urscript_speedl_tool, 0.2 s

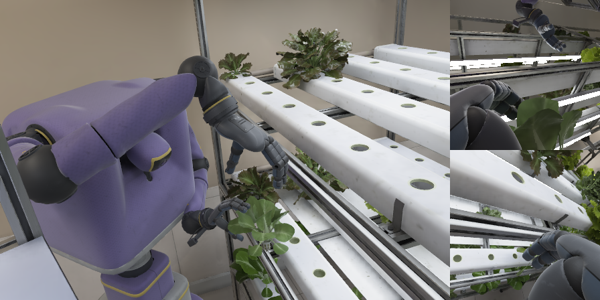R 19 314 588, -6 100 -1, 86 5 -51, 83, tips 17 -11 104, 26 92 107, 7 92 107. L -17 593 833, 85 18 -49, -17 98 8, 83, tips 18 17 101, 26 -91 107, 7 -91 107. Camera 1565, -5 41 91, 99 11 0

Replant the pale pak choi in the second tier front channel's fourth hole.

speedl(in_tool([0.000, 0.000, 0.000, 0.00, 0.00, 0.00]), a=5) # right
rq_move(0) # right
set_thumb([0.000, 0.000, 0.000]) # right
set_index([0.000, 0.000, 0.000]) # right
set_middle([0.000, 0.000, 0.000]) # right
speedl(in_tool([-0.186, 0.010, 0.095, -0.01, -0.38, -0.07]), a=5) # left
rq_move(17) # left
set_thumb([0.000, 0.000, 0.000]) # left
set_index([0.000, 0.000, 0.000]) # left
set_middle([0.000, 0.000, 0.000]) # left
